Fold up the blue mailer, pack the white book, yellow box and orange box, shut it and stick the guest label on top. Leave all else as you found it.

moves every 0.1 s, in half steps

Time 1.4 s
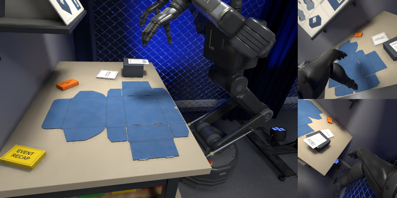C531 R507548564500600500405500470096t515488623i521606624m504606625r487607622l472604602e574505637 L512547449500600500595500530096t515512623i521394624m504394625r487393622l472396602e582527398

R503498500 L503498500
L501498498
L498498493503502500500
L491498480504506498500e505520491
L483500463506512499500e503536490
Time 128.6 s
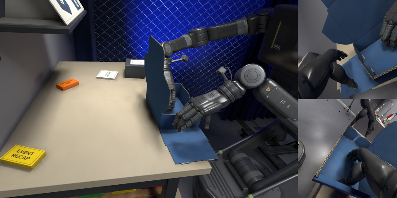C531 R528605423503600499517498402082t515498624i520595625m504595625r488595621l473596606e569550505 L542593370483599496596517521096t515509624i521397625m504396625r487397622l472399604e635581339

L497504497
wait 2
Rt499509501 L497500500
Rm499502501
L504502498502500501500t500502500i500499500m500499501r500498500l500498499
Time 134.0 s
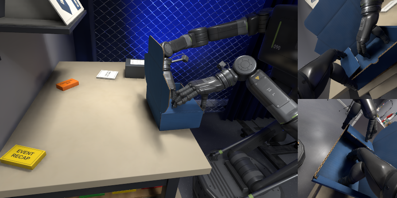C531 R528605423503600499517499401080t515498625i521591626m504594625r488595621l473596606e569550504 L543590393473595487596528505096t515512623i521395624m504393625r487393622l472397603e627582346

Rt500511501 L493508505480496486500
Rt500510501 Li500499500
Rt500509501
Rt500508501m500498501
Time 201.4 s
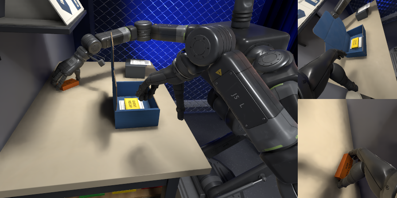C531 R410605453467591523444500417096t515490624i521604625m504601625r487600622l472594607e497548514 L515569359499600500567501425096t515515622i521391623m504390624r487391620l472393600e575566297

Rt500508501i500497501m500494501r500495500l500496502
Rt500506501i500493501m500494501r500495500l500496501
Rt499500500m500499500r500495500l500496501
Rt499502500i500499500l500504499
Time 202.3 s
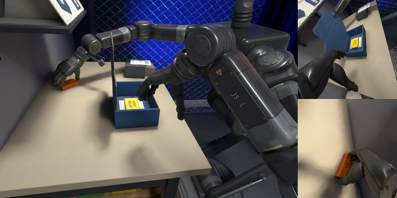C531 R410605453466591523444500417087t516497625i521600626m504598625r487595621l473592608e497548514 L515569359499600500567501425096t515515622i521391623m504390624r487391620l472393600e575566297

Ri500492501
Rr500497500
hold
hold
R503490500t499512501i500496501r500499501
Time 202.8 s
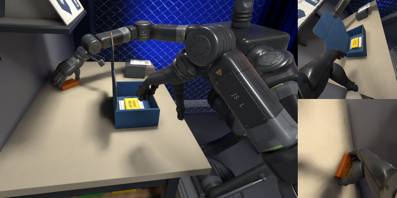C531 R410605453466591523444500417086t516497625i521598626m504597625r487594621l472595607e497548514 L515569359499600500567501425096t515515622i521391623m504390624r487391620l472393600e575566297

R503474500
R502454501500498500500
R502440501
R503448500
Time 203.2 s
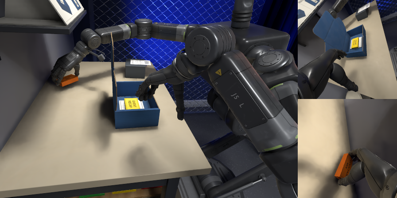C531 R410598453466591523444500417086t515497625i521599626m504597625r487594622l472595607e497545514 L515569359499600500567501425096t515515622i521391623m504390624r487391620l472393600e575566297

R503472500
hold
hold
hold
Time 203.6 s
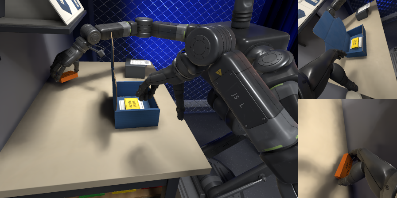C531 R410594453466591523444500417086t515497625i521599626m504597625r487594622l472595607e497544514 L515569359499600500567501425096t515515622i521391623m504390624r487391620l472393600e575566297

R536494522496488499500
R571490542491474498500e543502586
R594488553490470500500e559502605
R601486543490470502500e564504596
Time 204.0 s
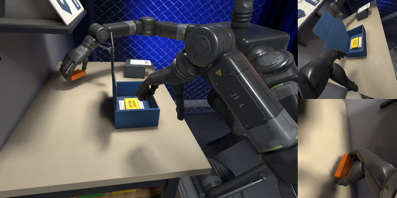C531 R422593459464592514456497410086t515497625i521599626m504597625r487594622l472595607e504544528 L515569359499600500566501425096t515515622i521391623m504390624r487391620l472393600e575566297

R607490533493472502500e568504588
R609488524495474503500e566502574
R610490520495478503500e570502569
R611486518496480505500e572498563
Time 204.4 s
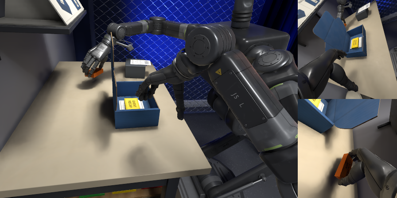C531 R443591464459591503474491404086t515497625i521599626m504597625r487594622l472595607e518545544 L515569359499600500567501425096t515515622i521391623m504390624r487391620l472393600e575566297

R612490514499480504500
R611484505499480504500
R609484493500480503500
R603480478503480503500
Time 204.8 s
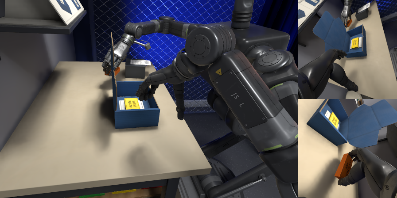C531 R465588465456590496487490401086t515497625i521599626m504597625r487594622l472595607e531545554 L515569359499600500567501425096t515515622i521391623m504390624r487391620l472393600e575566297

R591476458504482501500
R576474438506484499500
R557476420508484499500e442484464
R543478406510484498500e417480441
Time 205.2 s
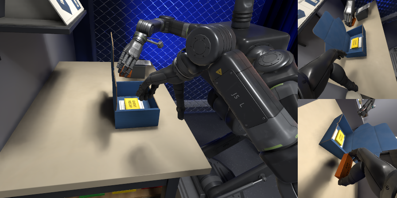C531 R481584453456590495499494400086t515497625i521599626m504597625r487594622l472595607e527543552 L515569359499600500567501425096t515515622i521391623m504390624r487391620l472393600e575566297

R535486397513484497500e404478422
R529494395513486497500e404482409
R526502395510486498500e411488400
R525512399504486498500e427498405
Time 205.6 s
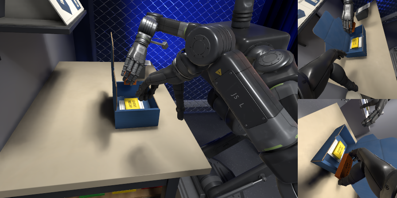C531 R487583432458591498510503401086t515497625i521599626m504597625r487594622l472595607e508539534 L515569359499600500567501425096t515515622i521391623m504390624r487391620l472393600e575566297

R524524406501486498500e441506411
R521532417497488497500e456516421
R516540436494490498500
R508544455
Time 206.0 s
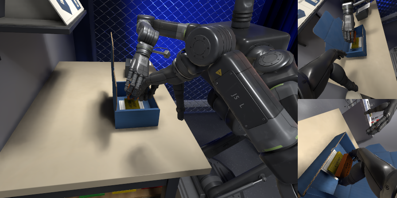C531 R491589414460592494519502402086t515497625i521599626m504597625r487594622l472595607e498542518 L515569359499600500567501425096t515515622i521391623m504390624r487391620l472393600e575566297

R505546478497496500500
R502540491
R500522500
hold
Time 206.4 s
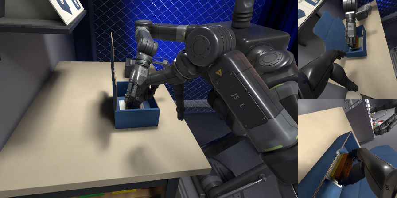C531 R491597410460591493520501402086t515497625i521599626m504597625r487594622l472595607e497548514 L515569359499600500567501425096t515515622i521391623m504390624r487391620l472393600e575566297

R502500504
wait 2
Rt500506501i500497501m500497500r501500500
Rt500499500i500499500m501500500r500499500 L502498501
Ri500501500m500501500r500501500l500501500
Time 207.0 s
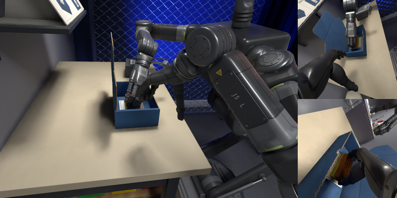C531 R491597410460591492520500402088t515496624i521599626m504598625r487594622l472595607e497548515 L515569359499600500567501425096t515515622i521391623m504390624r487391620l472393600e575566297

Rt500499500i500502500m500502500r500502500l500502499
Rt500499500i500503500m500502500r500503500l500503499
Rt500498500i500502500m500503500r500504500l500504498
Rt500491498i500506497m500508499r500510500l500509495
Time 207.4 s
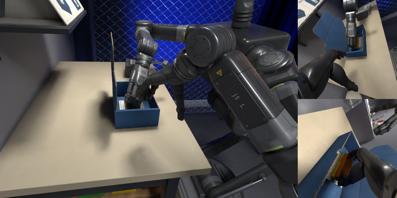C531 R491598411460591492520501402094t515493624i521604625m504601625r487598622l473597606e497548515 L515569359499600500567501425096t515515622i521391623m504390624r487391620l472393600e575566297

Rt500492498i500507497r501509499
Rt500495499i500508496m500505500r501508499l499507496
Ri500509495
R502498501i500506497r500502500
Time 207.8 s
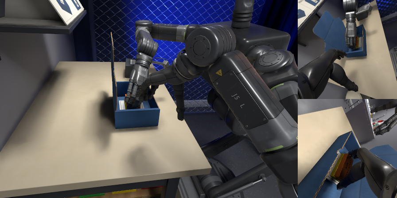C531 R491598411460591493520501402096t515487623i521609623m504607625r488607621l472605601e497548515 L515569359499600500567501425096t515515622i521391623m504390624r487391620l472393600e575566297

Ri500501500
R502484501i500498501
R504462501i500498501
R509442505498500499500
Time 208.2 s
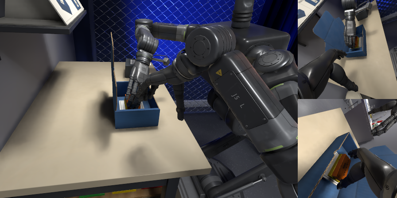C531 R492593410460591492520501402096t515487623i521608623m504607625r488608621l472606601e497546515 L515569359499600500567501425096t515515622i521391623m504390624r487391620l472393600e575566297

R512436510500502497500
R514438521501504493500
R513444531500506487500e514462527
R509454546502508481500
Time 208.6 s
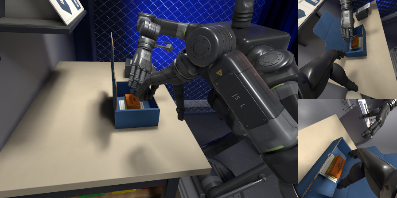C531 R494581415466594494517500401096t515487623i521607624m504607625r488608621l472606601e499539518 L515569359499600500567501425096t515515622i521391623m504390624r487391620l472393600e575566297

R503464557503510474500
R498474563504512470500
R494476567504512470500
R496478569504512470500
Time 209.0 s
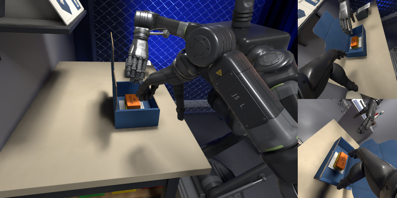C531 R494576430488599499508500400096t515487623i521607624m504607625r488608621l472606601e506537531 L515569359499600500567501425096t515515622i521391623m504390624r487391620l472393600e575566297

R496478569502514468500
R499482553503510474500
R499490527
R501496506503502497500
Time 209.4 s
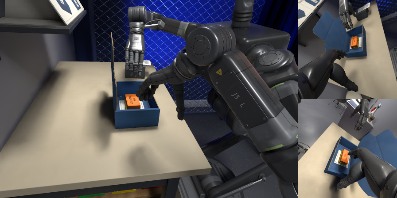C531 R494574437500600500503500400096t515487623i521607624m504607625r488608621l472606601e509538535 L515569359499600500567501425096t515515622i521391623m504390624r487391620l472393600e575566297

hold
R503498500500500500500
hold
hold
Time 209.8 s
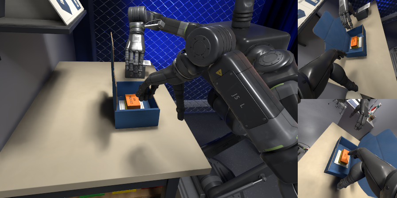C531 R494574437500600500503500400096t515487623i521607624m504607625r488608621l472606601e509538535 L515569359499600500567501425096t515515622i521391623m504390624r487391620l472393600e575566297

R502496501 L502496501
R502486501e498508496 L503486503e499492502
R502470501e498514490 L504470501e503472503
R504452501500500503500e500510487 L504452501e506454502
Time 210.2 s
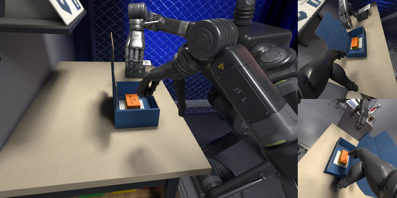C531 R494568437499600500503500400096t515487623i521607624m504607625r488608621l472606601e509540533 L515564359499600500567501425096t515515622i521391623m504390624r487391620l472393600e576560297

R504444501e501502483 L504442501e502448504
R502446501e503494484 L503446503e501450506
R500456500e504490485 L500454503e503456505
R499462502e507486488 L499462502e508458506
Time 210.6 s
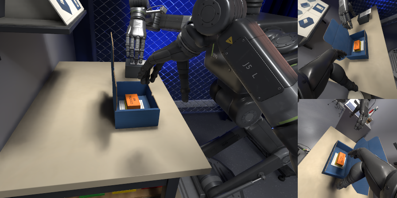C531 R495559437499600500503500400096t515487623i521607624m504607625r488608621l472606601e509538531 L515554359499600500567501425096t515515622i521391623m504390624r487391620l472393600e576553298

R502460501e507486485 L500460500e509456505
R502464501e507490485 L500464500e510456503
R500478500500500497500e507502485 L499476502e512466502
R499494502e504512488
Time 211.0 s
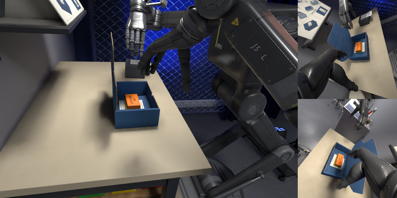C531 R494553437500600500503500400096t515487623i521607624m504607625r488608621l472606601e511537528 L515549359500600500567501425096t515515622i521391623m504390624r487391620l472393600e578544299

L502500501
L502500501
hold
hold
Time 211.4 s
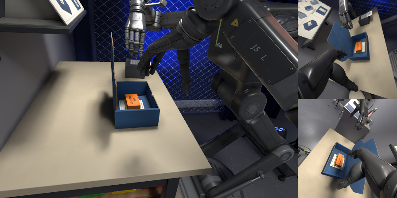C531 R494554437500600500503500400096t515487623i521607624m504607625r488608621l472606601e511538527 L515549359499600500567501425096t515515622i521391623m504390624r487391620l472393600e579544299

hold
B492500500
B477500500
L509496502500500500500 B461500500
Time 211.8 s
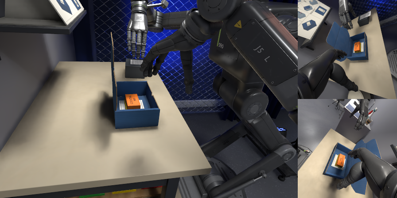C531 R498554438501600501503501400096t515487623i521607624m504607625r488608621l472606601e515538528 L519550360500600501566500425096t515515622i521391623m504390624r487391620l472393600e582544299

L517492504 B454500501
B456500501
B466500500
B484500500
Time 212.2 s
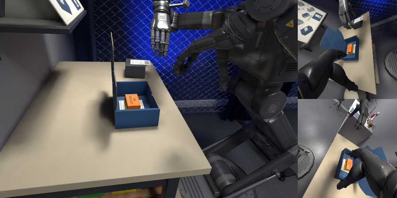C531 R519553441499600500503500400096t515487623i521607624m504607625r488608621l472606601e533538531 L540548363499600500567501425096t515515622i521391623m504390624r487391620l472393600e601544303

hold
hold
hold
hold
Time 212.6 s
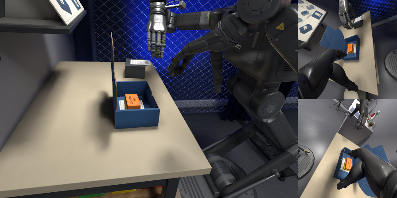C531 R515554440501600500503500400096t515487623i521607624m504607625r488608621l472606601e532538531 L536549363500600501567500425096t515515622i521391623m504390624r487391620l472393600e600544303

hold
hold
hold
hold
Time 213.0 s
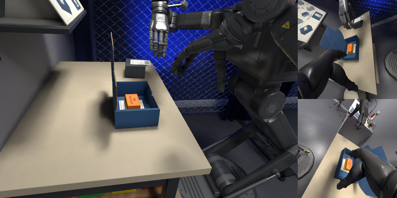C531 R516553441500600500503500400096t515487623i521607624m504607625r488608621l472606601e533538531 L537549363500600500567501426096t515515622i521391623m504390624r487391620l472393600e600544303

hold
hold
R483496505495514493500t500505501i500494501m500494500r500494500l500498502 L483498502507490498500t500494502i500505502m500506501r500505501l500505503
R464494510492526488500t500510502i500489502m500489500r500489500l501494504 L463498501514478496500t500489503i500511503m500511502r500510501l500509505
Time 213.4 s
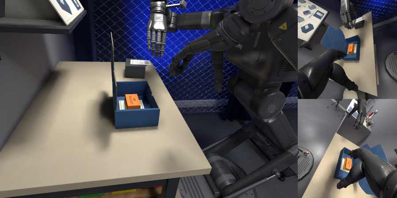C531 R512553441504600497494498400095t515491624i521601625m504602625r488602621l472604603e533538532 L533549363501600505572503430096t515511623i521396624m504395625r487395621l472397603e599545303

R452494512489532486500t500511501i500489501m500488500r500489500l501492505 L452498502518472494500t500488502i500511502m500512501r500511501l501509505
R453494511487532487500t500510500i500491500m500488500r500487500l501491504 L450498501517472495500t500492501i500508501m500511500r500511501
R456494510489534486500t500511500i500489500m500488500r500487500l500491504 L452498502517474495500i500509500m500512500r500512500
R454494512489534486500t499513500i500488500m500488500r500487500l500489503 L455498502517472495500t500496500i500512500m500512500r500513500l500503501
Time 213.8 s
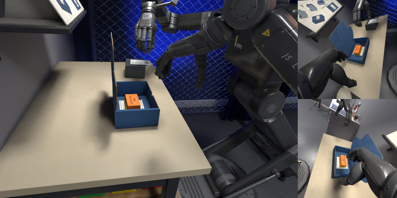C531 R504552443512599488473492404071t515503624i521589625m504589625r488588621l473592608e535539534 L524549364503599516583507444080t515503624i521407625m504408625r487408621l473403606e595547305

R456494510489532486500t500513500i500487500m500488500r500487500l499487501 L455498502518472497500t500491500i500512500m500512500r500512500l500507503
R456494510489532486500t500512500i500488500m500488500r500488500l500489500 L454498499518472497500t500487500i500512500m500512500r500512500
R456494510489534486500t500511500i500488500m500488500r500489500 L455498502518474494500t499488500i500512500m500512500r500512500l500510502
R456494510487534487500t500510500i500495500m500495500r500495500l500493499 L456498500518474494500t500488500i500512500m500512500r500511500l500513501
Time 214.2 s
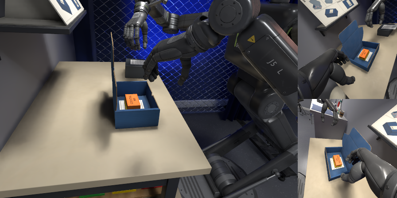C531 R493551444519595475448488416039t515519624i521573625m504573625r488573621l473578609e536541535 L513549364503595531593509465048t515488624i521424625m504425625r487425621l472415609e590549308

R454494512487532487500t500502500i500495500m500495500r500496500l500495500 L455498502517472495500t500489500i500505500m500505500r500505500l500512500
R454494512489532486500t500502500 L456500500517472495500t500490500i500505500m500504500r500504500l500511500
R456494510489534486500i500499500m500499500 L455500502517472495500t500499500m500501500l500507500
R458494510489532486500t500506499i500497499m500499499 L456498500518472497500t500496499i500506499m500504499
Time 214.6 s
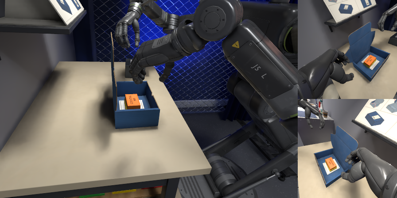C531 R485551446521591464431488429036t515521624i520572625m504572625r488571621l473574609e536541536 L504549365499591542598509483037t515481624i521429625m504429625r487429621l472426609e587551310

R457494512489532486500t500499500i501500500m500500501 L456498503518474497500t500498500i500501500m500501500
R457494512489532486500t500504500i500497500m500498500 L458498502517474495500i500501500
R457496509489534486500t500500501i500500501m500500501e500494503 L455500502517474495500t500493499i500502500m500501500
R457496509489534486500t500505500i500499500m500499500e498496499 L456500500517472495500t500501500i500499500m500499500
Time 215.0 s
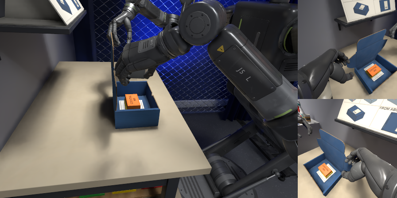C531 R475550447521585452415492448032t515524625i521570626m504571625r488571621l473574609e536541536 L494549365494585552600506502030t515476624i521431625m504430625r487429621l472427609e583553313

R457496509487532487500t500499500i500501500e497498497 L455500502518472494500t500499500
R457496509489532486500e495502493 L458498502518472494500
R457498509489532486500e493500492 L456498503517472495500
R461496507489530486500t500499500 L460498501515474497500
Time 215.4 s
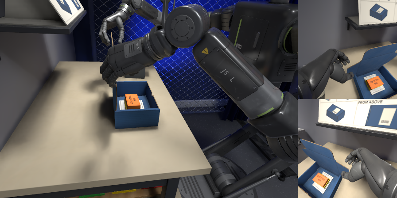C531 R466549448517578440405497469033t515523624i521570625m504570626r488571621l473574609e535541535 L485549366486579560597500522032t515477624i521429625m504429625r487429621l472427609e578554317

R476498504493520492500m500501500 L474498500510484498500
hold
R503498500500502500500
hold
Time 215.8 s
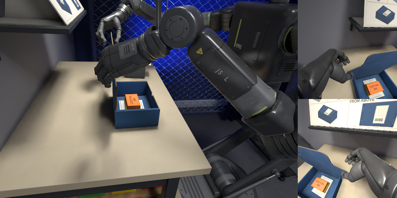C531 R463549449516576437403500476033t515523624i521571625m504571626r488571621l473574609e535541534 L482549366484577562596499527032t515477624i521429625m504429625r487429621l472427609e576555319

hold
R508520481500502500500 L496522520502500501500
R513544462500504500500 L491544537
R515552456500504500500 L490552544
